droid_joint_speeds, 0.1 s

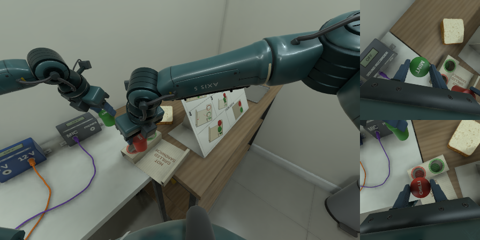R joints 111 -3 -103 95 -89 57 50, 401 167 129, 26 33 -90, 78 -63 -1, 50. L joints 108 71 -102 114 -97 71 35, 488 314 145, 43 -7 -90, -16 -99 0, 50. Torso joints 357. Base. Head 6 40. Camera 114 10 444, 76 8 -64, 10 -99 0

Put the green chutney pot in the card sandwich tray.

[-0.18, -0.28, -0.07, -0.43, -0.03, -0.05, -0.13, 0.58, -0.05, 0.05, 0.04, -0.28, 0.08, -0.05, -0.33, 0.58, 0.000, 0.000, 0.000, 0.00, 0.00, 0.00]
